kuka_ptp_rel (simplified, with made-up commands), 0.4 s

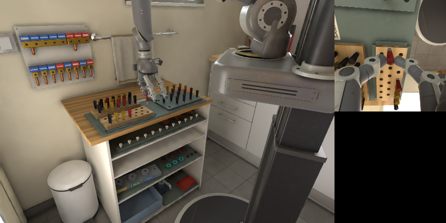R joints -15 53 -41 110 41 49 136, 531 -154 119, -4 2 -100, -88 47 5, 13, tips 0 -19 176, 30 111 168, 0 17 178, -30 111 168. Torso joints 870. Base. Camera 63 660 485, 36 -82 -45, -91 -40 1

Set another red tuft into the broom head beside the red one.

PTP_REL {A1 -9.13, A2 0.00, A3 0.56, A4 1.47, A5 2.17, A6 -1.21, A7 8.09}
GRIP(0.0)
